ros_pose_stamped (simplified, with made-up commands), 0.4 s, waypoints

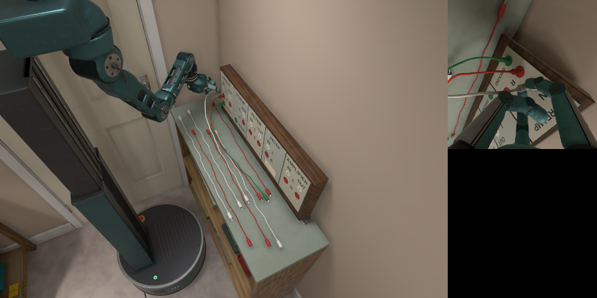R 516 285 1029, 76 2 -65, 65 3 76, 21, tips 0 29 105, 12 7 152, -11 6 150. Base. Camera 151 -727 1864, 23 59 -77, 92 -39 -2
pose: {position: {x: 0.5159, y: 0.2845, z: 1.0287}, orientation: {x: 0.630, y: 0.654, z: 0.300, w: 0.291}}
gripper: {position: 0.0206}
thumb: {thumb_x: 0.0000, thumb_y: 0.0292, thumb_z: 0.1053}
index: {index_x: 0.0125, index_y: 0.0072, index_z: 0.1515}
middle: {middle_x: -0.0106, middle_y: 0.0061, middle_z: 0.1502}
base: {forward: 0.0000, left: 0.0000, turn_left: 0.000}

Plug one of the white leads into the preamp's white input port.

pose: {position: {x: 0.5214, y: 0.2845, z: 1.0296}, orientation: {x: 0.633, y: 0.652, z: 0.299, w: 0.293}}
gripper: {position: 0.0056}
thumb: {thumb_x: 0.0000, thumb_y: 0.0292, thumb_z: 0.1045}
index: {index_x: -0.0044, index_y: -0.0026, index_z: 0.1412}
middle: {middle_x: 0.0057, middle_y: -0.0033, middle_z: 0.1396}
